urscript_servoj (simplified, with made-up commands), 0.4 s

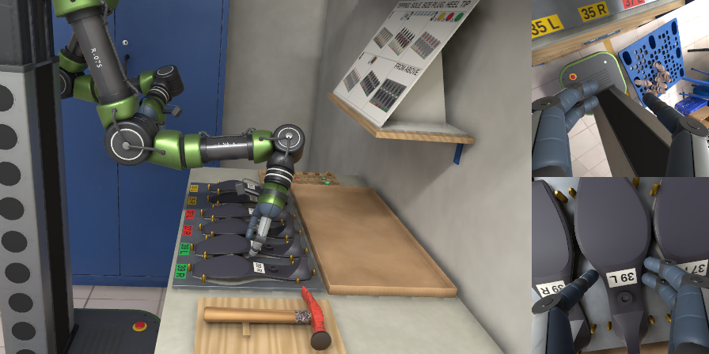R joints 3 12 86 -41 -109 -103, 476 -304 832, -26 4 -97, 9 100 1, 58, tips 0 -38 145, 12 39 147, -12 36 146. L joints -15 -35 138 65 -99 90, 197 27 932, -3 -42 -91, -43 -81 39, 58, tips 0 39 146, 12 -37 147, -12 -37 147. Torso joints 654. Base. Camera 374 -1227 1321, 12 94 -33, 99 -9 9
right: servoj([0.0437, 0.2093, 1.5062, -0.7223, -1.9094, -1.8024])
right: rq_move(138)
right: set_thumb([0.000, -0.038, 0.145])
right: set_index([0.012, 0.039, 0.147])
right: set_middle([-0.012, 0.036, 0.146])
left: servoj([-0.2698, -0.6103, 2.4063, 1.1353, -1.7279, 1.5676])
left: rq_move(137)
left: set_thumb([0.000, 0.039, 0.146])
left: set_index([0.012, -0.037, 0.147])
left: set_middle([-0.012, -0.037, 0.147])
set_torso([0.654])
set_base([0.000, 0.000, 0.0000])

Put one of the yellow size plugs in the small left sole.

right: servoj([0.0388, 0.1041, 1.8195, -0.7317, -1.9077, -1.7968])
right: set_thumb([0.000, -0.037, 0.145])
right: set_index([0.012, 0.037, 0.146])
left: set_index([0.012, -0.038, 0.147])
set_base([0.000, 0.000, -0.0001])
